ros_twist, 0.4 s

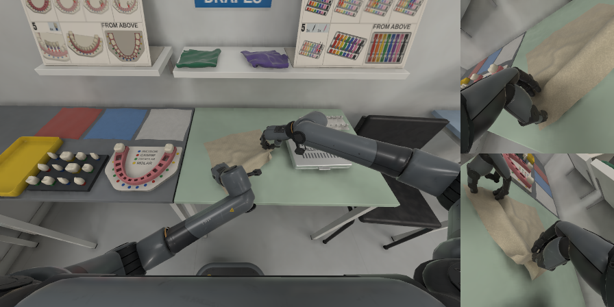R 597 -167 862, 17 -1 -99, 43 90 7, 0, tips 17 43 121, 24 57 124, 6 55 123, -14 43 57. L 466 21 796, 1 -1 -100, -86 -51 0, 43, tips 16 -17 123, 26 -77 125, 6 -77 124, -13 -40 67. Base. Head 0 52. Camera 125 0 1420, 61 0 -79, 0 -100 0

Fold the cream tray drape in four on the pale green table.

right_twist: {linear: {x: 0.000, y: 0.000, z: 0.000}, angular: {x: 0.00, y: 0.00, z: 0.00}}
right_gripper: {position: 0.000}
right_thumb: {thumb_x: 0.000, thumb_y: 0.000, thumb_z: 0.000}
right_index: {index_x: 0.000, index_y: 0.000, index_z: 0.000}
right_middle: {middle_x: 0.000, middle_y: 0.000, middle_z: 0.000}
right_ring: {ring_x: 0.000, ring_y: 0.000, ring_z: 0.000}
left_twist: {linear: {x: 0.000, y: 0.000, z: -0.005}, angular: {x: 0.01, y: 0.00, z: -0.01}}
left_gripper: {position: 0.041}
left_thumb: {thumb_x: 0.002, thumb_y: -0.011, thumb_z: 0.000}
left_index: {index_x: 0.000, index_y: 0.007, index_z: 0.000}
left_middle: {middle_x: 0.000, middle_y: 0.004, middle_z: 0.000}
left_ring: {ring_x: 0.000, ring_y: 0.000, ring_z: 0.000}
cmd_vel: {linear: {x: 0.000, y: 0.000}, angular: {z: 0.000}}
head: {pan: 0.00, tilt: 0.00}
